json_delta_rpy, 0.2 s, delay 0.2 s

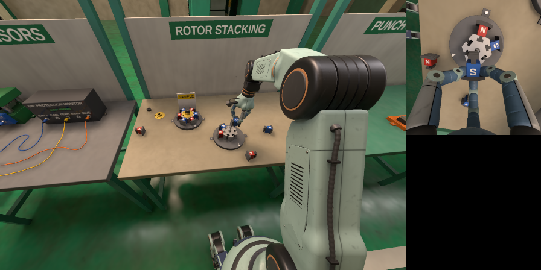R 537 -88 150, -1 8 -100, 94 -34 -4, 17, tips 0 -20 146, 16 10 146, -10 6 145. Base. Camera 51 196 639, 64 -12 -76, -18 -98 0

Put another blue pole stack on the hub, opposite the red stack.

{"arm": {"position": {"x": 0.3, "y": -3.9, "z": -15.3}, "rotation": {"roll": 0.1, "pitch": -0.4, "yaw": -2.7}, "grip": 0.02, "middle": {"middle_x": -0.8, "middle_y": 0.1, "middle_z": 1.0}}}
